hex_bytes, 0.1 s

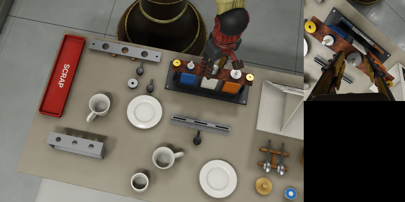R 207 1065 508, 0 100 0, 88 0 48, 46. Camera 1221, 0 94 34, 100 0 0

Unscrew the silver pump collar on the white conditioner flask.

800800800800800800CF5
